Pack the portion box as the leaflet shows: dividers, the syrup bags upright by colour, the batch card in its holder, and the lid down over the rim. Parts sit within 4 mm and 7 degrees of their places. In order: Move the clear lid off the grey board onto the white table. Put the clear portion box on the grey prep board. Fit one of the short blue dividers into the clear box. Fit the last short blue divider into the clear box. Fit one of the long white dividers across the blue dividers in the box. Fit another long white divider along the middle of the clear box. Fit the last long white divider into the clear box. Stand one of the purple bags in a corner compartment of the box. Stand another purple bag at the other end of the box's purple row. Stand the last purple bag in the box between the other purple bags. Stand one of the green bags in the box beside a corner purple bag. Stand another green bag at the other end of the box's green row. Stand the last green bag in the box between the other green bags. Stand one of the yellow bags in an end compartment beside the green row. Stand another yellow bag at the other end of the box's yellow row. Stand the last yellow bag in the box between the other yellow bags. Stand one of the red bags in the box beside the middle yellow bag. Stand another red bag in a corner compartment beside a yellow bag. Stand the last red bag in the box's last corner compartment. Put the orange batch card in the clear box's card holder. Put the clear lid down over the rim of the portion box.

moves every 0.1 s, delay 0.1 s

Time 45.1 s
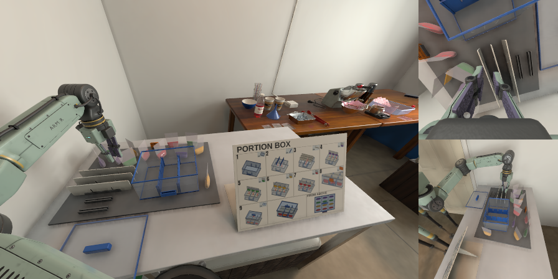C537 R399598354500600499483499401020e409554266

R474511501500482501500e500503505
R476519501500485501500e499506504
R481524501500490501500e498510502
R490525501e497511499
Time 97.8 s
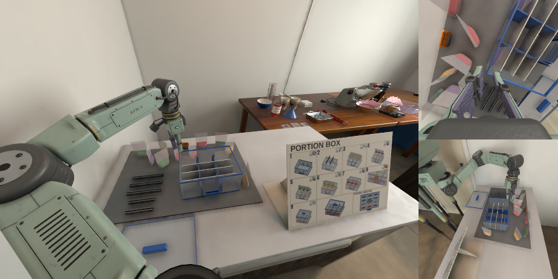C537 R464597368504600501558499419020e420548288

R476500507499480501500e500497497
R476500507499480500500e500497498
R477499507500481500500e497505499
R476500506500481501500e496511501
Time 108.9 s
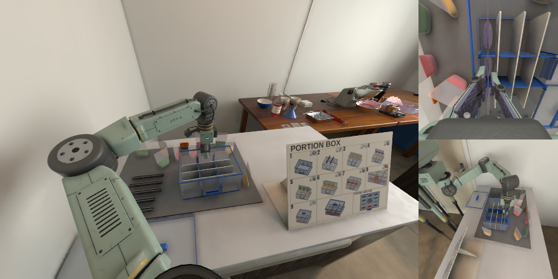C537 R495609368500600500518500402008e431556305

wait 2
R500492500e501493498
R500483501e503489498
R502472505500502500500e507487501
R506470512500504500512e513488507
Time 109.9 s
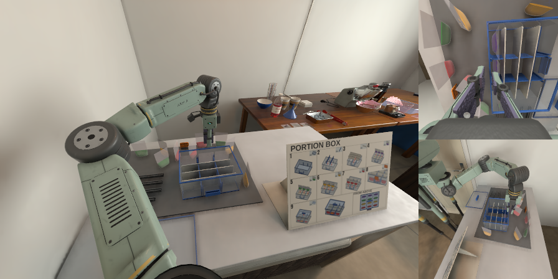C537 R500597378501600499510499401018e441551312

R522501546501508500500e545506528
R522501545501508501500
R521501544501507501500
R520502542502507500500
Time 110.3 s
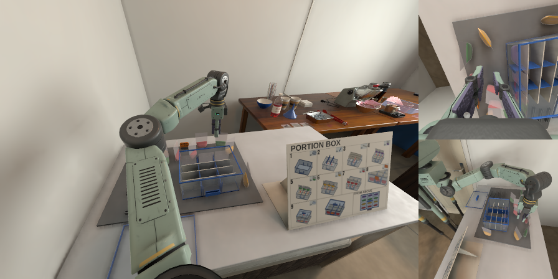C537 R509597397500600499498499400020e460554324

R515506531502505500500
R509509518502503501500
R503508508
R500503503
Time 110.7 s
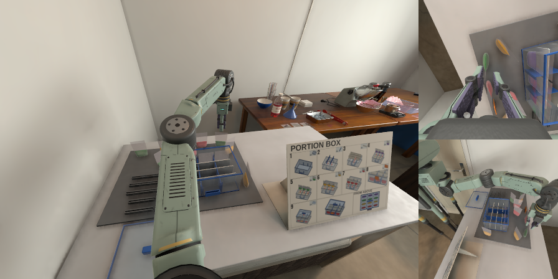C537 R516599410500600499491499400020e479557330

hold
hold
hold
R502510501500501499500
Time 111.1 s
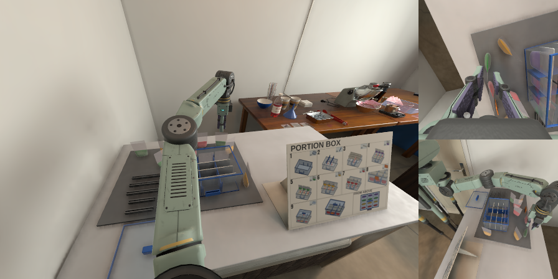C537 R516600411500600500491500400020e479557330

R503520502499502499500
R502526502499502500500
R501524500e494508501
R500515499
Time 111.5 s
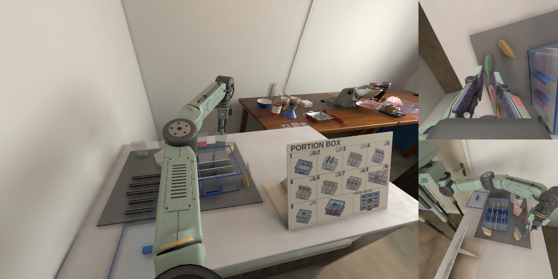C537 R517606411500600499489499401020e478561331

R499505500
hold
R500500500500500500486
hold
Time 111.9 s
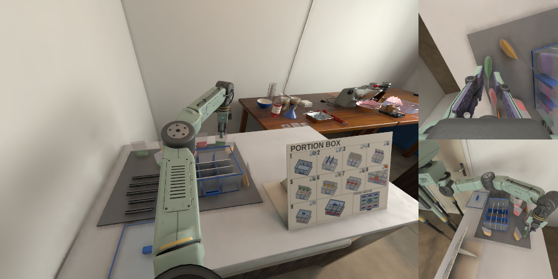C537 R516611411500600500488500401020e477562331

hold
hold
hold
hold
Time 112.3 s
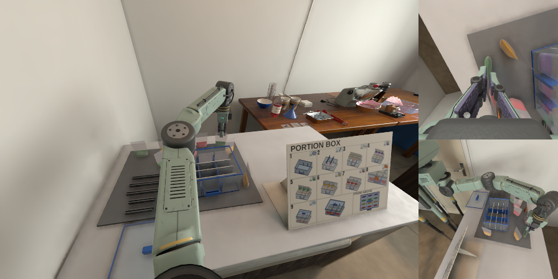C537 R517611411500600500488500401002e477562331

hold
hold
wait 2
R500492500
R500482500500499500500
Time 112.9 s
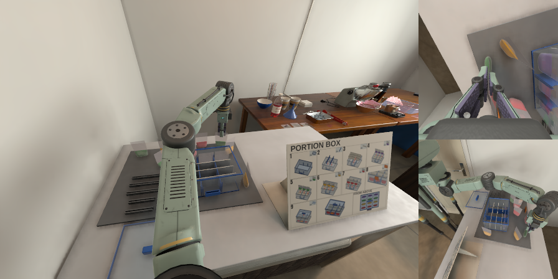C537 R517610411500600500488500401002e477562331

R500468500500497500500
R500458499500496500500
R501449496500494500500
R500448490500493500500e510474492
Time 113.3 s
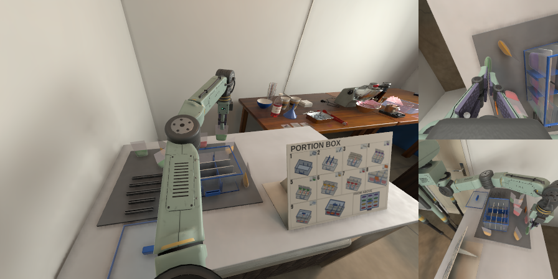C537 R517596411500600500493500400002e481557331

R500458475500493500500e482474488
R499470460500493500500e457478483
R499484449500493500500e445484480
R499495444499493500500e447489478
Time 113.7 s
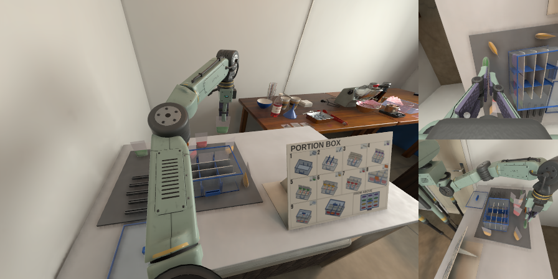C537 R517579399500600501503501400002e475546326

R500500443499493500500e454492478
R500501443499494500500e461493478
R500501445499494500500e467493478
R500501452498495499500e474494481
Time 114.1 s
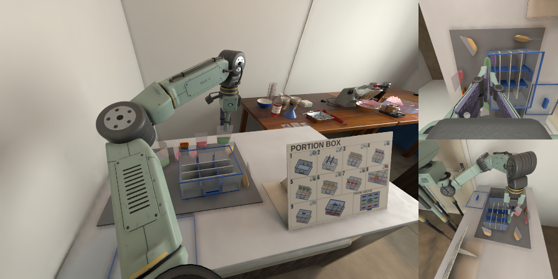C537 R516579375500600502513502401002e454542316

R500502465498496499500
R500503477
R501503489
hold
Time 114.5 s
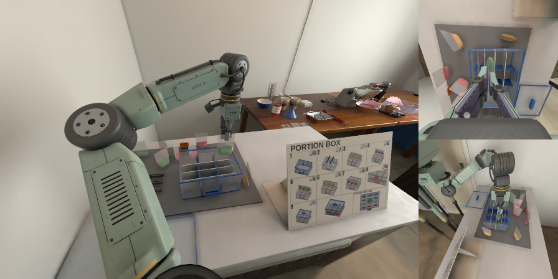C537 R516580362500600501518501402002e446540310

hold
hold
hold
hold
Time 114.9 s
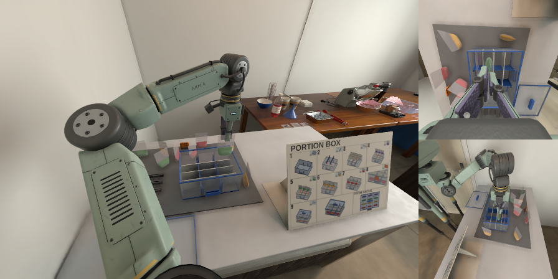C537 R516580361500600500517500402002e445540310

hold
R500501500
R500507500500499497500
R500516500500499495500
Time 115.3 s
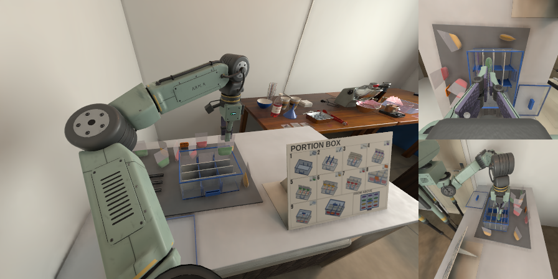C537 R517580361501600500518500402002e445541310

R500529500e488515499
R500540500e490516501
R501545499e491519503
R500542500e492519503
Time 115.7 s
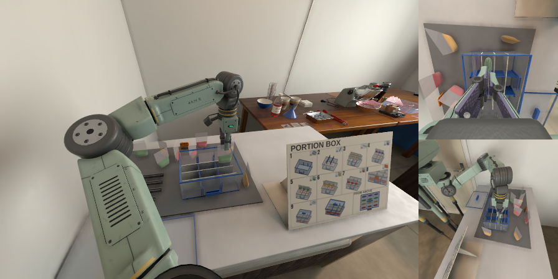C537 R517594361505600500518499402002e441547310

R499535500e494515502
R500524500
R500515500
R500511500
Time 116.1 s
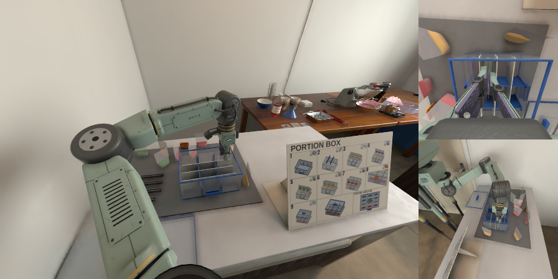C537 R517607361505600500518499402002e439553311

R500506500
R500502499500500500503
hold
hold
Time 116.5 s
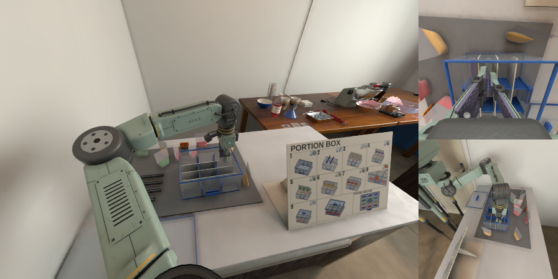C537 R517609361505600500518499402007e438555312

hold
hold
hold
hold
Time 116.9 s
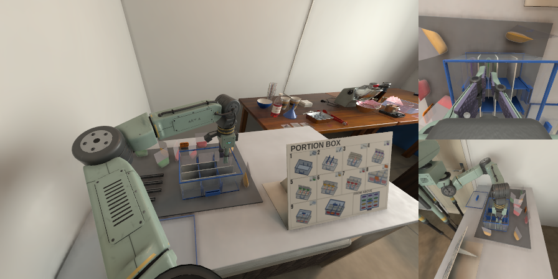C537 R517609361505600500518499402008e438555312

R500490500
R500478500
R496464501500499500500e502483494
R488458502500497500512e499480490
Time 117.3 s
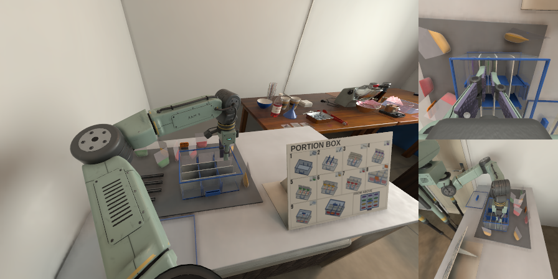C537 R516603361505600500518499402008e439553311

R470471505500493500500e489486484
R453489508500489501500e479496479
R444500509499486501500e476502477
R443501509499486501500e477502477
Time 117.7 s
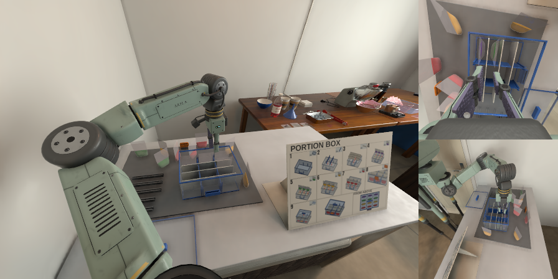C537 R505593363504600501528500404020e435548305

R443500509500486501500e480502478
R443500509500486502500e482502479
R443501509499486502500e485502481
R444501509499487501500e488501484
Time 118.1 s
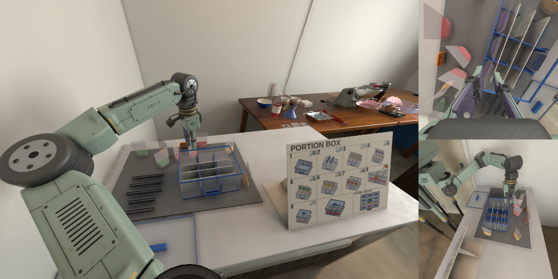C537 R478593367503600501549499413020e426549295

R443501509500486501500e489502485
R445501509500486502500e491502487
R447503508500486502500e493502491
R451507508500487501500e494504493
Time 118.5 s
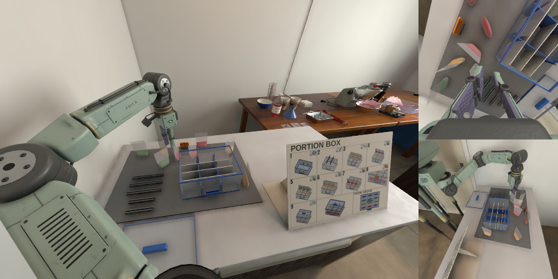C537 R454594371502600500566499425020e421550289

R465514506500491501500
R483519503
R496513501
R500505500
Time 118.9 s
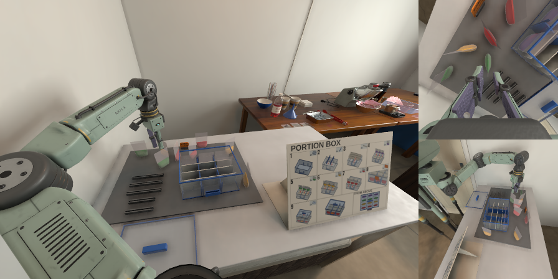C537 R442600373501600500573499432020e418553287

hold
hold
hold
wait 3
R501510500
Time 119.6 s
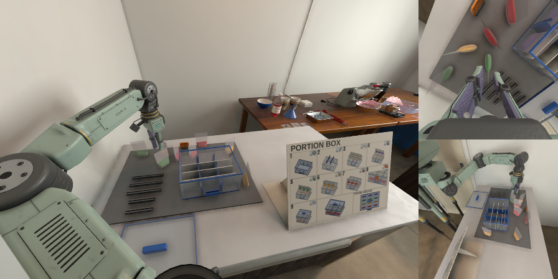C537 R442600373500600500573500432020e418553287

R501520500
R500526500499500500500e497509500
R500523500
R501513500
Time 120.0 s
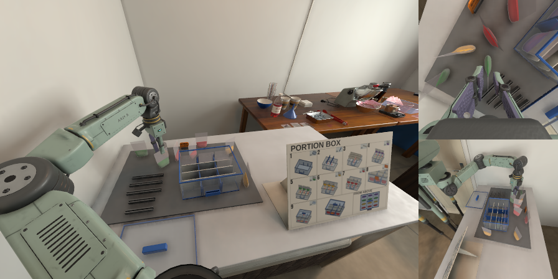C537 R442607373500600500573500432020e417556287

R500505500
hold
R500500500500500500486
hold
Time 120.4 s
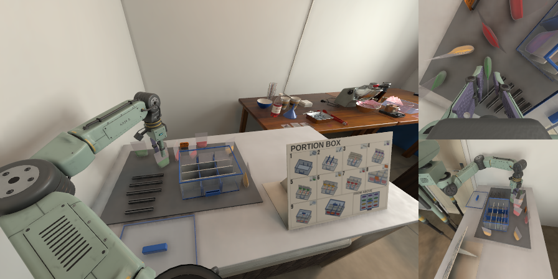C537 R442610373500600500573499432020e417558287

hold
hold
hold
hold
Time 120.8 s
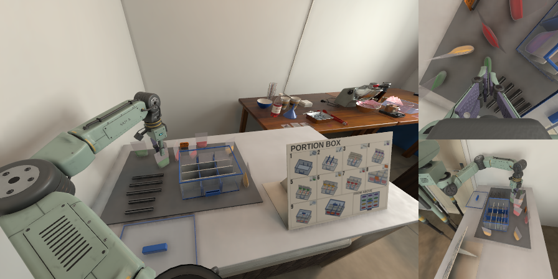C537 R442610373500600500573499432002e417558287

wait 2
R500493500
R500484500
R500472500
R500463500e507481501
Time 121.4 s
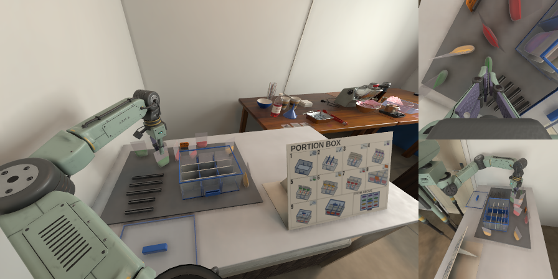C537 R442607373500600500573499432002e417557287

R500454500e510476502
R501450500e512476503
R502449499e513477504
R505452497500501501500e513478503
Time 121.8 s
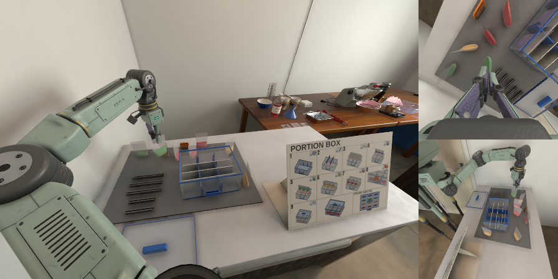C537 R442589373500600500573500432002e421548288

R516467492500508501500e508485499
R527486486500515500500e502492496
R532498483500517500500
R534500482500518500500
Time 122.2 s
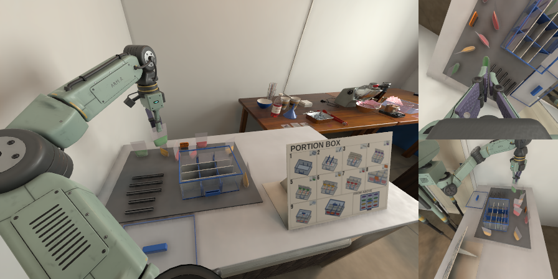C537 R448575370500600500565500424002e424541288

R534501481499518500500
R534501481499518500500
R536501481499518499500e500499500
R535501481500518499500e501499501
